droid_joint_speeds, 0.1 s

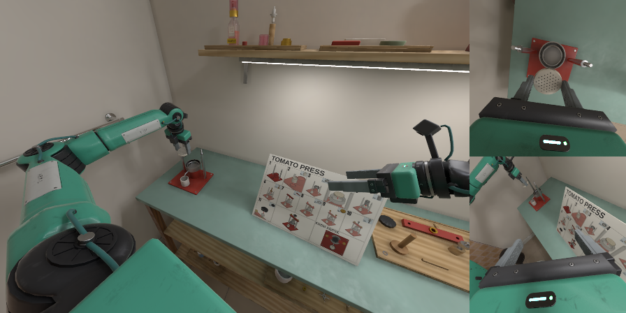R joints 56 24 -30 119 -96 87 12, 510 -16 385, 13 81 -58, 91 -33 -25, 110. L joints 61 84 -56 94 -101 88 19, 528 637 223, 15 12 -98, 20 -98 -9, 58. Torso joints 630. Base. Camera 127 51 657, 67 45 -58, 56 -83 0

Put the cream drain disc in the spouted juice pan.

[-0.01, 0.00, 0.00, 0.01, 0.00, 0.00, 0.00, 0.00, 0.03, -0.50, -0.21, -0.83, 0.10, 0.10, -0.44, 0.55, 0.003, 0.000, 0.000, 0.00]
